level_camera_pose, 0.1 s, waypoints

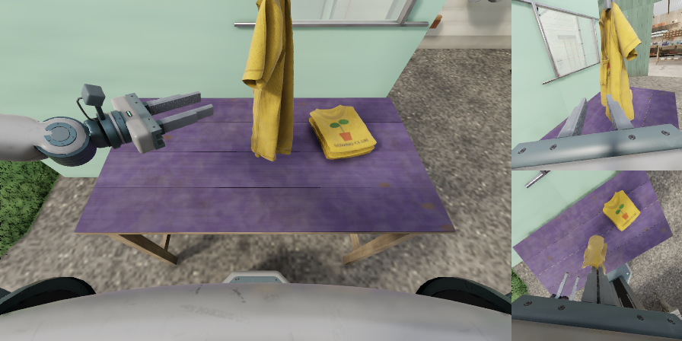R 34 131 427, 0 100 0, 77 0 -64, 2. L -125 346 396, 77 20 60, 62 0 -79, 45. Base. Head 0 58. Camera 652, 0 85 53, 100 0 0
R508533357500600500577500436002 L469586349577520560562500421045 B500500500 E500500

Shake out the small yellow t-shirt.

R509533357500600500577500437000 L470586350579519558559500419045 E502499
